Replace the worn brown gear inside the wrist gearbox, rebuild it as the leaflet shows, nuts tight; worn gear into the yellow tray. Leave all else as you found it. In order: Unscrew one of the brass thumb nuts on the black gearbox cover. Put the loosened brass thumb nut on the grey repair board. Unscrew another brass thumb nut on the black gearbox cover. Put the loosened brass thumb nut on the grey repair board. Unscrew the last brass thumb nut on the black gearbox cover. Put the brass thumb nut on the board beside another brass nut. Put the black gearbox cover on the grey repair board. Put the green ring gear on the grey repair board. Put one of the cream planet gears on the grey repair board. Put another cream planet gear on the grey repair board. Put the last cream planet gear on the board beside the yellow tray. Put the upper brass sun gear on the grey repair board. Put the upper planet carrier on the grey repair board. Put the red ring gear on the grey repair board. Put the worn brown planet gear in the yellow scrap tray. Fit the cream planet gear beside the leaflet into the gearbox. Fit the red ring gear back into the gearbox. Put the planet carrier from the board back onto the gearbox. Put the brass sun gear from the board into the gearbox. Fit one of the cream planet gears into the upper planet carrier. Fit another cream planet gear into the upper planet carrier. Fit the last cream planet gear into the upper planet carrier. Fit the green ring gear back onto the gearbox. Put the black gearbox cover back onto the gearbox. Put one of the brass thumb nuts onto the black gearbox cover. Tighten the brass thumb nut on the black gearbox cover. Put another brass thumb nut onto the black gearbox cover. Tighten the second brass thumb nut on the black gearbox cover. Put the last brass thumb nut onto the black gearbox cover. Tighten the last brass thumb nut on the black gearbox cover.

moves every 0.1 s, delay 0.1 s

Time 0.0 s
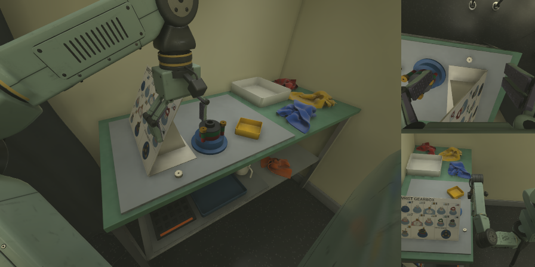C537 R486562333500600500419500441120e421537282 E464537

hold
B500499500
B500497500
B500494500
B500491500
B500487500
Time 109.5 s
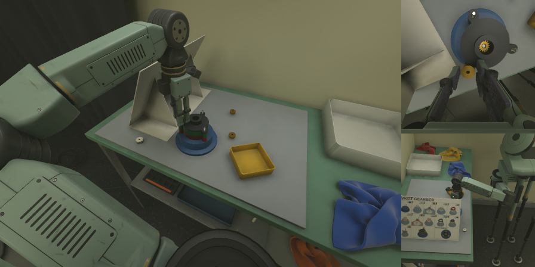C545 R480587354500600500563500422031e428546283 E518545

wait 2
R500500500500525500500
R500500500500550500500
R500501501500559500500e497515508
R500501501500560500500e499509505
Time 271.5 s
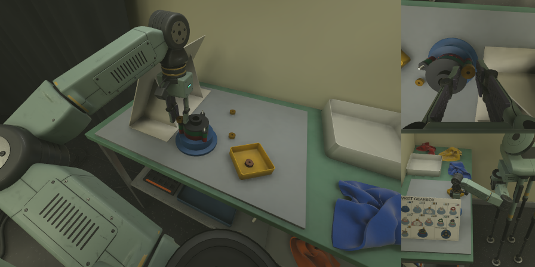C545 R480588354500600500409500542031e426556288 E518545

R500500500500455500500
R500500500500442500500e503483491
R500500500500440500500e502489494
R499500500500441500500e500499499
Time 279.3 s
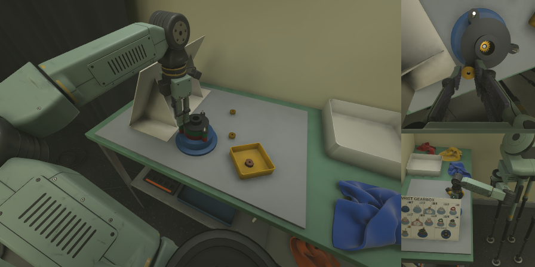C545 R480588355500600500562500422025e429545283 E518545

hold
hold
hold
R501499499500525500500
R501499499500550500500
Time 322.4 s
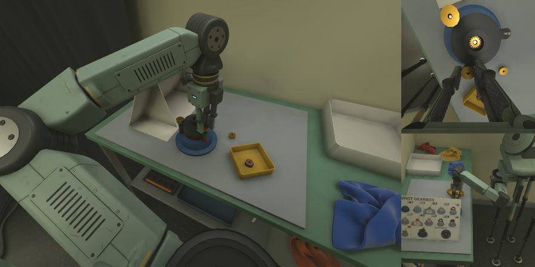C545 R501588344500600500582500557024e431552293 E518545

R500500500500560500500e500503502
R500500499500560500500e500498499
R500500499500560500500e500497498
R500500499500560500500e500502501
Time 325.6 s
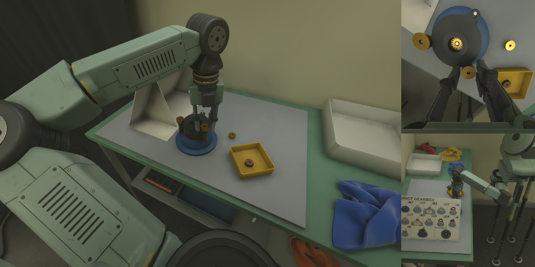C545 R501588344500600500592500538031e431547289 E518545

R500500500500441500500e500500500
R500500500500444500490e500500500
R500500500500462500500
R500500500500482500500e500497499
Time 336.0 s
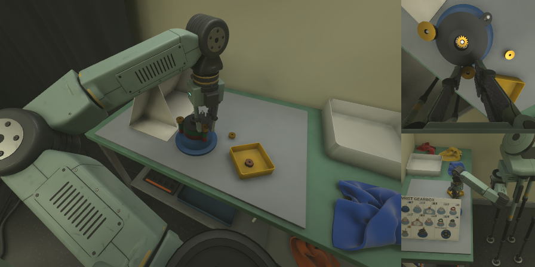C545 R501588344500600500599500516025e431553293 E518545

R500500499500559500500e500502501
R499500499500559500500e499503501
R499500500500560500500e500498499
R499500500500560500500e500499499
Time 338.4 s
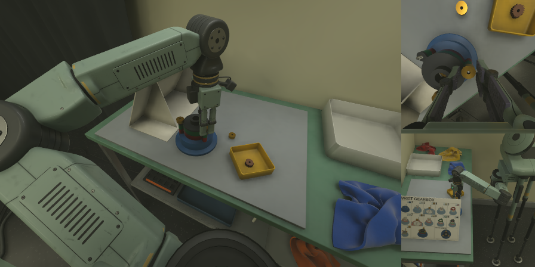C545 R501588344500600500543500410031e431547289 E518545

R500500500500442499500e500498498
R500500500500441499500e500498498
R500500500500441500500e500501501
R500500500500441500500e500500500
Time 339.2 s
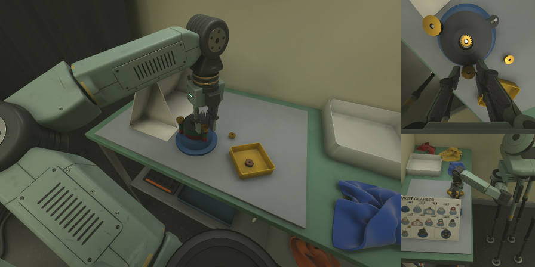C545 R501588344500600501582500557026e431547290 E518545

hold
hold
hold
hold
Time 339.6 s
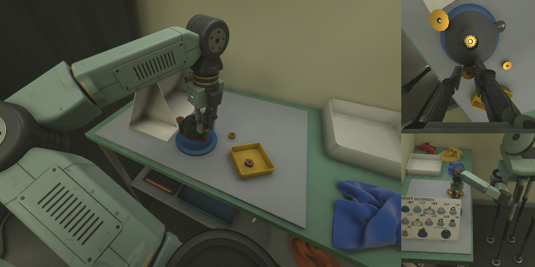C545 R501588344500600501579500561024e431547289 E518545

hold
R500499500500522500500
R500499500500544500500
R500499500500553500500e499517511
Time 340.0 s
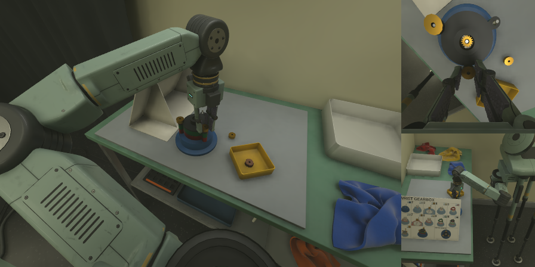C545 R501588344500600501594500533024e431551292 E518545

R500499500500553500500e500509506
R500499500500553500500e500500500
R500499500500553500500e500500500
R500499499500552500500e500500500
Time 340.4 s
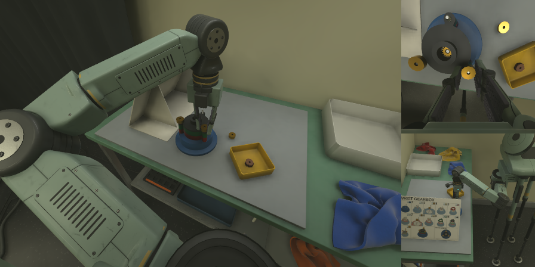C545 R501588344500600500594500465024e430553293 E518545

R500499499500553501500e500498499
R500499499500548501500e501496499
R499499499500541501500e500502502
R499499499500538501500e500498499
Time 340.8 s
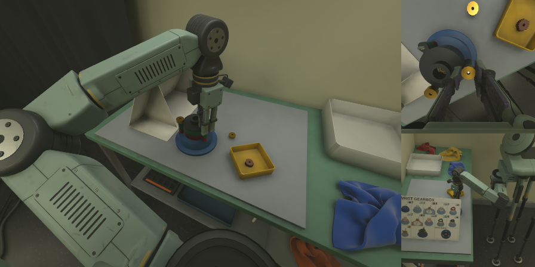C545 R501589344501600500539500408024e430554293 E518545

R499499499500537501500e500498499
R499499499500537501500e501494497
R499499499500536500500
R499499500500528500500e500504502
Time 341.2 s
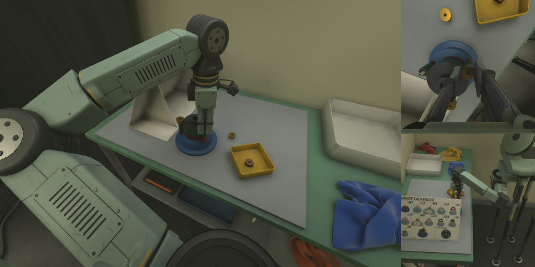C545 R501588344501600500487500401024e430553293 E518545

R500500500500493500500e501496499
hold
hold
R499500500
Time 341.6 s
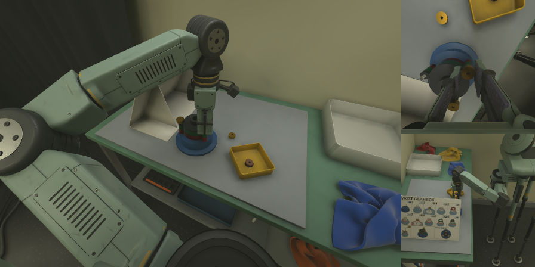C545 R501588344501600500492500400024e431552293 E518545

hold
R499500500500499500510
R499500500500499500509
hold
hold
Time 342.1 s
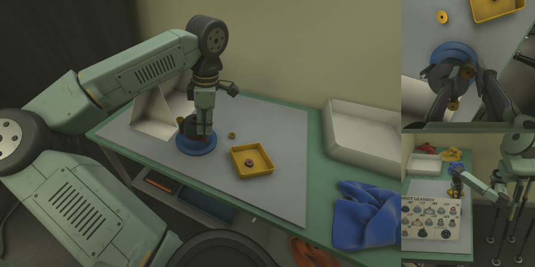C545 R501588344501600500493500400031e431552293 E518545

R501498500
R500490500
R501482501500498500500
R506482503500489500500
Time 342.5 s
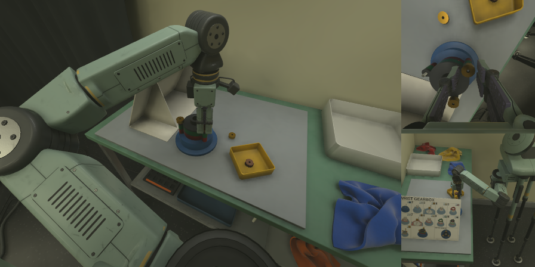C545 R501584344501600500494500400033e431550293 E518545

R512487506500477501505
R518494509500464500500e515485510
R522500512500455500500e516489514
R524508513500453500500e517490514
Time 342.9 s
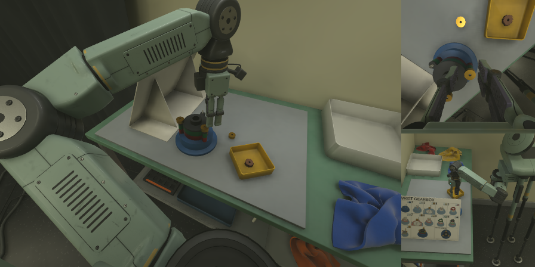C545 R507581347500600500533500406038e436545295 E518545

R525513513500450500500e517496517
R525519513500450499500e514509523
R524524513500451499500e513512523
R524526513500452500500e514511522
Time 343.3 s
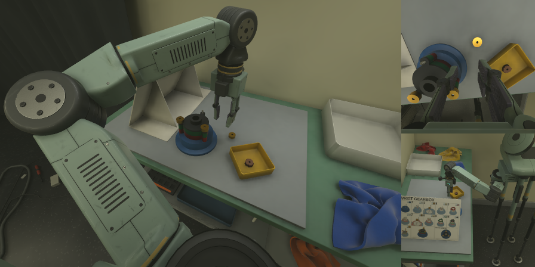C545 R519589354500600499592499461038e445545305 E518545

R523526512501453500500e515513522
R520524510501461500500e511515519
R513519507500473500500e507509511
R507510504500486499500
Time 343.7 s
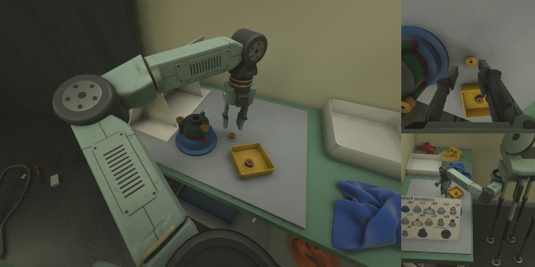C545 R526598358500600500599500513038e449549312 E518545

R502503501
hold
hold
R500509500
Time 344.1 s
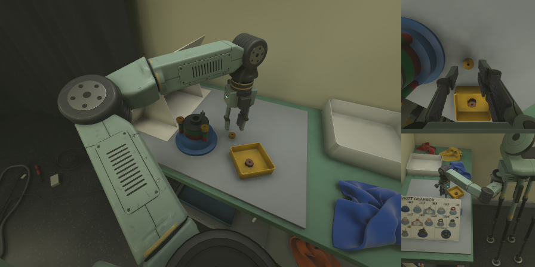C545 R528600358501600500598499521038e450550313 E518545

R501517499501501500500
R500520499
R500520500
R500517500
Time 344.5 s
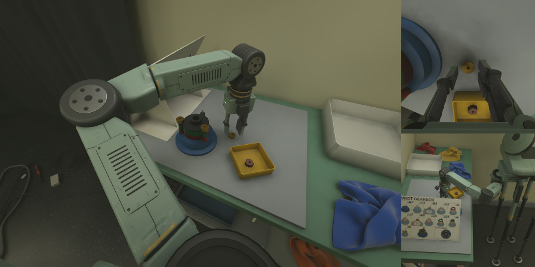C545 R528608358501600501598499520038e449553314 E518545

R500511500
R500505500
hold
hold
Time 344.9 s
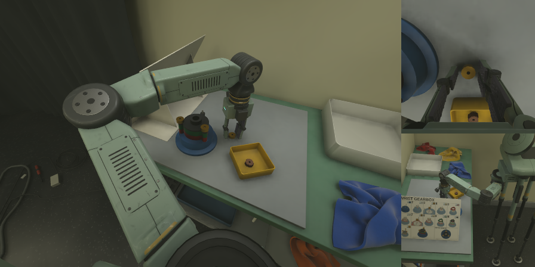C545 R528611358501600501598499520038e448554314 E518545

R500500500500500500479
hold
hold
hold
hold
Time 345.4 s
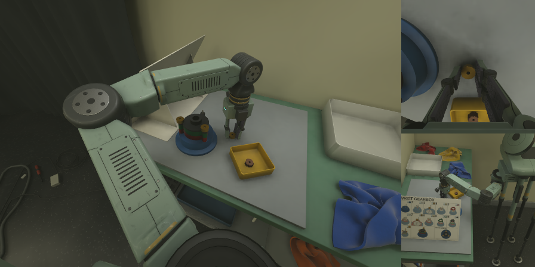C545 R528611358501600501598499520026e448554314 E518545

hold
hold
R500500500500500500490
hold
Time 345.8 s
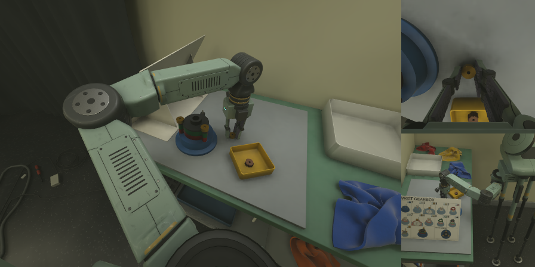C545 R528611358501600501598499520024e448554314 E518545

hold
hold
hold
R495488501500490500500
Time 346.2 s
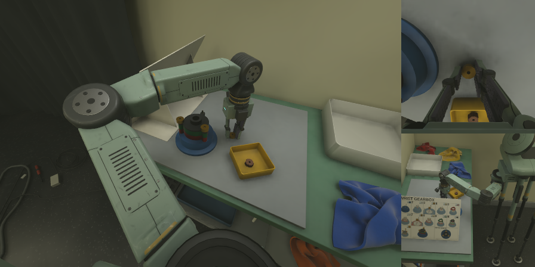C545 R528611358501600501598499520024e448554314 E518545

R488475504499479500500
R481465506499467500500e495487489
R476462507500457500500e493490488
R474462508500453501500e495483485
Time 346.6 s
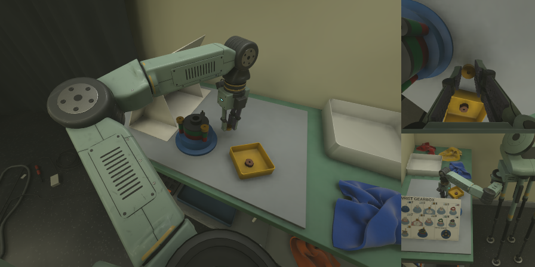C545 R520597361501600501578499562024e446549309 E518545

R474464508499453501500e496487489
R474469508500452500500e496489489
R473478508500452500500e495486485
R473486508500452500500e496486485
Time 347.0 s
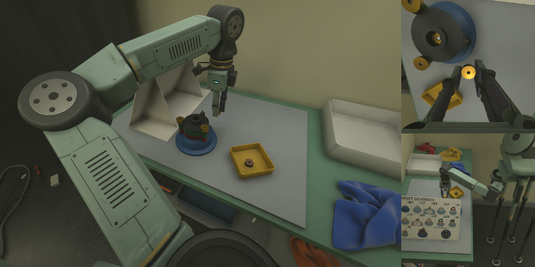C545 R509584364500600501519499598024e444543303 E518545

R475493508500454500500e494498492
R479499507500462500500e494502495
R485503505500473500500
R493502502500486500500
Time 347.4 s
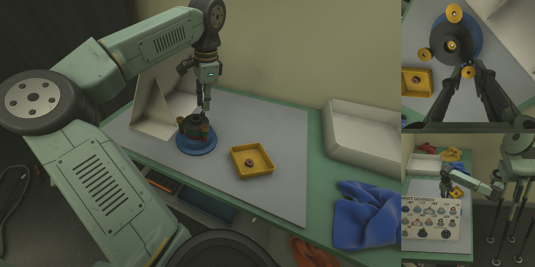C545 R500583367500600500463500593024e442542300 E518545

R498500501
hold
hold
R500500500500500500500
R500501499500497500500
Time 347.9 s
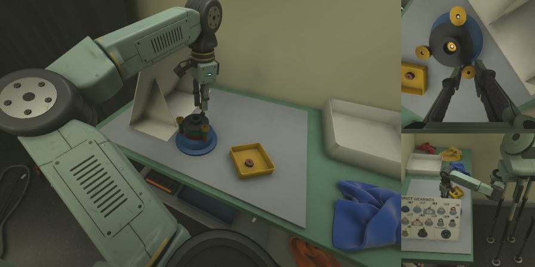C545 R499583367500600501460500592024e442541300 E518545

R500502499500495501500
R500502499499494501500
R501501500499495500500
R500502500
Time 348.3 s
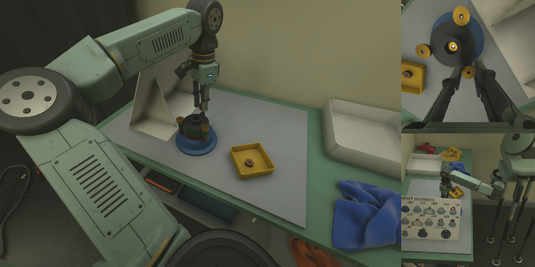C545 R499584367500600500453500588024e442541299 E518545

R500503500
R500503500
R500503500
R500503500
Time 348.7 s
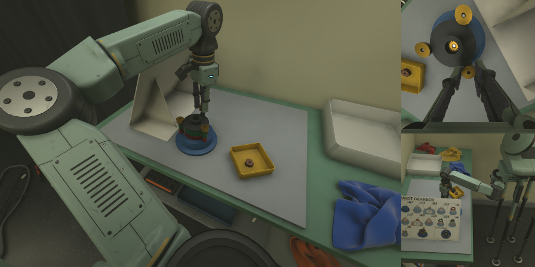C545 R499585367500600500452500588024e442541299 E518545

R500504500
R500504500
R500504500
R500503500
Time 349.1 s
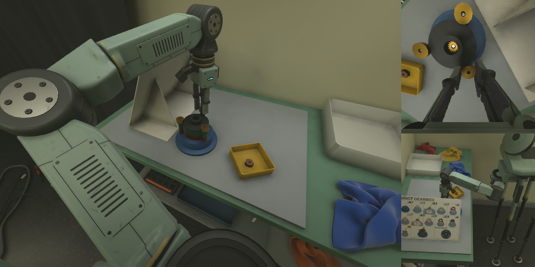C545 R499587367500600500452500588024e441542300 E518545

hold
hold
R500501500500524500506
R500501500500549500500
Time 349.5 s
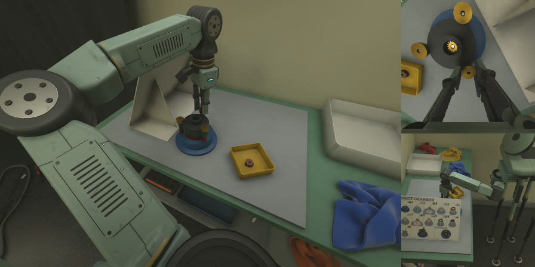C545 R499587367500600500465500594024e441543300 E518545

R500501501500558500500
R500501501500560500500e496523511
R500501501500560500500
R500501500500559500500e499511505
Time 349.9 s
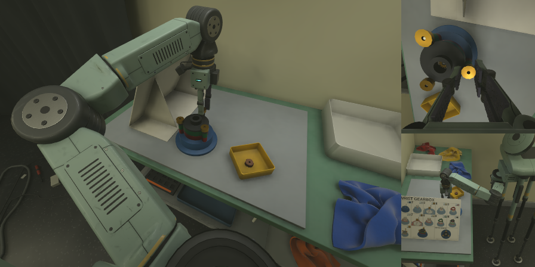C545 R499587367500600500548500588025e440552304 E518545

R500501500500560500500e499504501
R500501500500559500500e500504502
R500501500500559500500e500501500
R501501500500560500500
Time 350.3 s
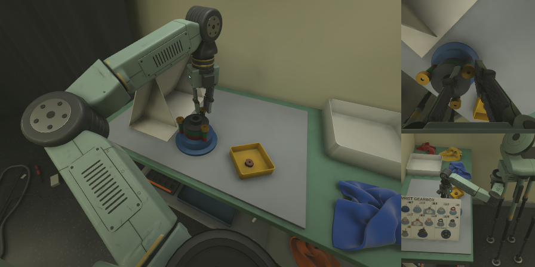C545 R499587367500600500596500529025e439553305 E518545

R501501500500560500500e500499500
R501501500499560500500e500499500
R500501500500559500500e500496498
R500501499500556500510
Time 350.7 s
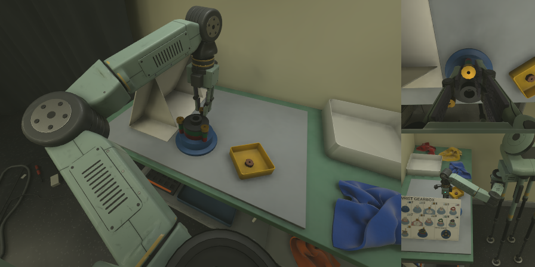C545 R499587367500600500576500435025e439553305 E518545

R500501499500539500506
R500500500499514500500
R500499500500481500500
R500500500500455500500
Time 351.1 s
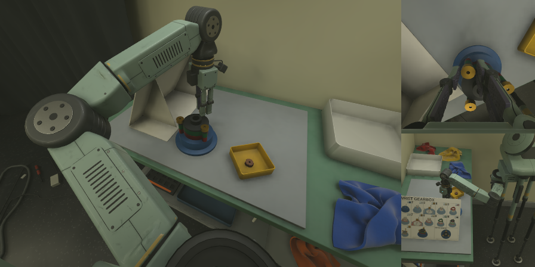C545 R499587367500600500561500421031e439553305 E518545

R500500500500443500500
R500500500500440500500
R500500500500440500500
R500499500500441500500e502489495
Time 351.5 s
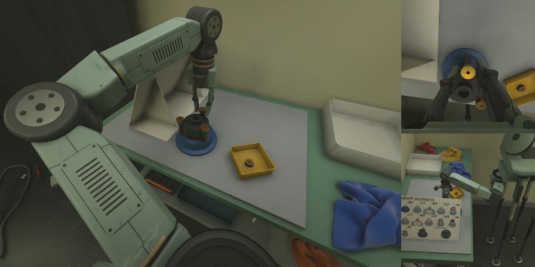C545 R499588367500600500600500494031e440545301 E518545

R500499500500440500500e501495497
R500500500500440499500e499501500
R500500500500442500500e500498499
R500500500500441500500e500500500
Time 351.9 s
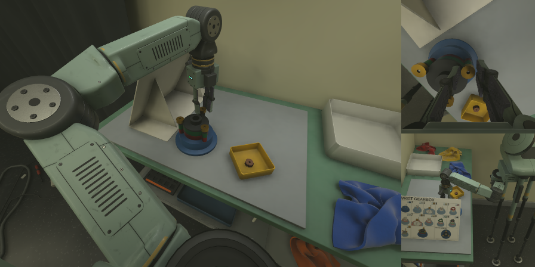C545 R499587367500600500576500565031e441545301 E518545

R500500500500440500500e500502501
R500500500500441500500e500501500
R500500500500441500500
R500500500500445500490e504485493
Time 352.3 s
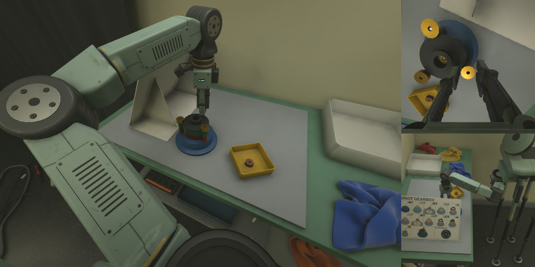C545 R499587367500600500486500599031e441543300 E518545

R500500500500463500500e502492497
Re498506503
R500500501500518500500e495520509
R500500501500545500500
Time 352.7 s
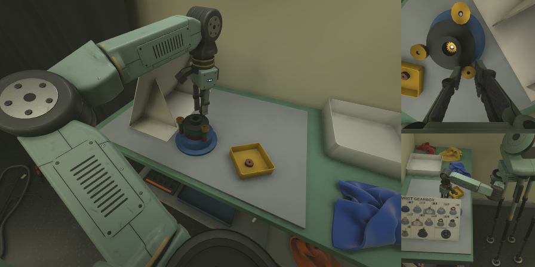C545 R499587367500600500465500594025e441544301 E518545

R500500501500558500500e497516507
R500500500500560500500
R500500500500561499500
R500500500500560499500
